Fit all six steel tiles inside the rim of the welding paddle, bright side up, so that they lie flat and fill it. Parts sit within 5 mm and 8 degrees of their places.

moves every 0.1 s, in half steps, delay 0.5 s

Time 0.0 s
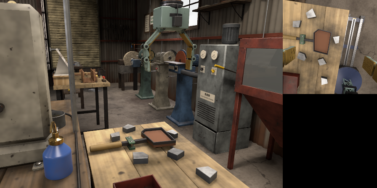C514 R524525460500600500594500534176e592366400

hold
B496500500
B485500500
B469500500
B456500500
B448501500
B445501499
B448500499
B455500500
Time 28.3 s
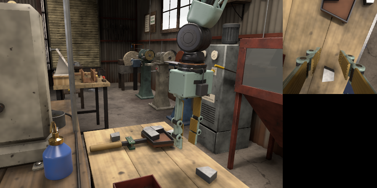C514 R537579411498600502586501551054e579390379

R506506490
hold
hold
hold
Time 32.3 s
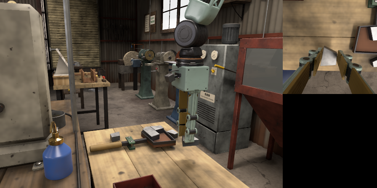C514 R536576421500600499471501596043e581390382

R478500548502430504500
R478500548502430504500
R478500548502430501500
R476502546502432501500
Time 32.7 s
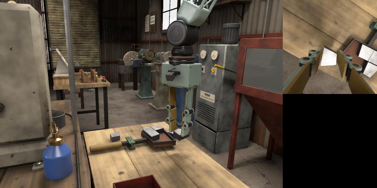C514 R530575432501600499423501563043e580395388

R478504543502438501500
R482504538503444502500
R487506529503456502500
R492506521503470502500
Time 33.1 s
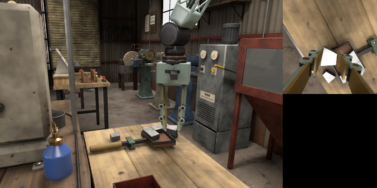C514 R525575442500600499401500515043e579400393

R497502510502486501500
hold
R500498500502500501500
hold
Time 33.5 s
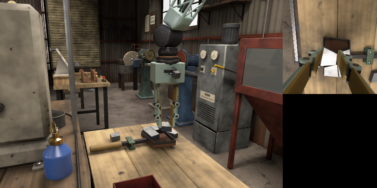C514 R521577451501600499404500471043e577405397

hold
hold
R500502500
R500506500
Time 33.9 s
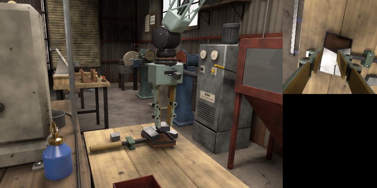C514 R520578453500600499408500462043e577406398

R500508500
R501506498
R500508500
R500508500
